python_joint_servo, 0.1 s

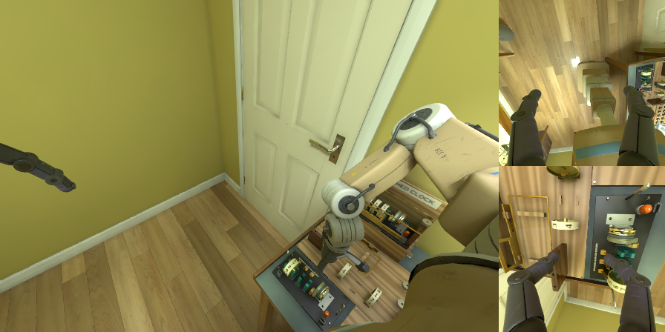R joints 85 54 -138 122 -54 -35 54, 218 -408 100, 2 -19 -98, -15 97 -19, 70, tips 0 -44 146, 0 43 147. L joints 148 3 -133 81 -66 63 -112, 401 159 530, 0 0 -100, 0 -100 0, 126, tips 0 75 146, 0 -74 147. Torso joints 667. Base. Head -30 40. Camera 91 -44 738, 66 -38 -65, -50 -87 0
right.servo_j([1.480, 0.944, -2.415, 2.132, -0.936, -0.611, 0.944])
right.gripper.move(0.070)
right.move_thumb(0.000, -0.044, 0.146)
right.move_index(0.000, 0.043, 0.147)
left.servo_j([2.586, 0.051, -2.318, 1.406, -1.156, 1.097, -1.955])
left.gripper.move(0.126)
left.move_thumb(0.000, 0.075, 0.146)
left.move_index(0.000, -0.074, 0.147)
torso.move(0.667)
base.move(0.000, 0.000, 0.000)
head.move(-0.519, 0.700)

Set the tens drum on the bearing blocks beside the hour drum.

right.servo_j([1.454, 1.334, -2.363, 2.059, -0.751, -0.449, 0.420])
left.servo_j([2.586, 0.052, -2.322, 1.404, -1.155, 1.097, -1.959])
head.move(-0.518, 0.700)
